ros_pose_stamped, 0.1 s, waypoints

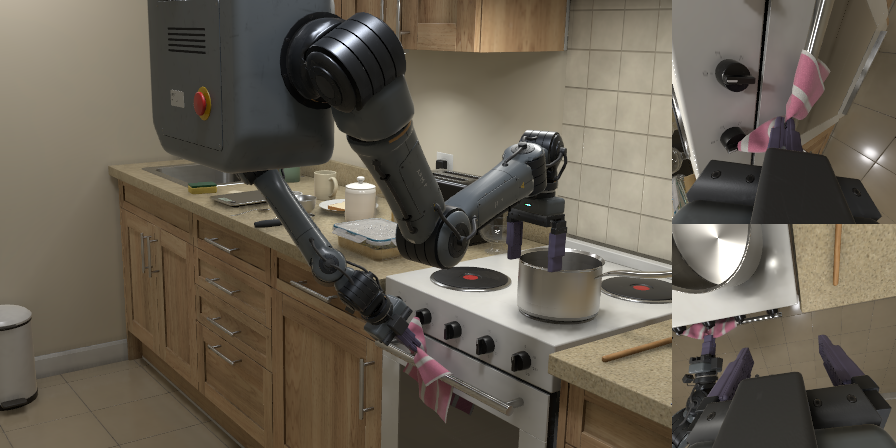R 571 -77 1086, 0 0 -100, 0 -100 0, 94. L 516 214 830, 71 0 -71, -71 0 -71, 2. Base. Camera -598 -1172 1519, 53 81 -23, 84 -55 0
right_pose: {position: {x: 0.5714, y: -0.0774, z: 1.0857}, orientation: {x: 1.000, y: 0.000, z: 0.000, w: 0.000}}
right_gripper: {position: 0.0940}
left_pose: {position: {x: 0.5157, y: 0.2144, z: 0.8299}, orientation: {x: -0.654, y: 0.653, z: -0.272, w: 0.269}}
left_gripper: {position: 0.0023}
base: {forward: 0.0000, left: 0.0000, turn_left: 0.000}

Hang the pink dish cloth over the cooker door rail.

right_pose: {position: {x: 0.5719, y: -0.0772, z: 1.0862}, orientation: {x: 1.000, y: 0.000, z: 0.000, w: 0.000}}
left_pose: {position: {x: 0.5009, y: 0.2176, z: 0.8097}, orientation: {x: -0.654, y: 0.653, z: -0.271, w: 0.268}}
left_gripper: {position: 0.0000}
base: {forward: 0.0000, left: -0.0004, turn_left: 0.000}
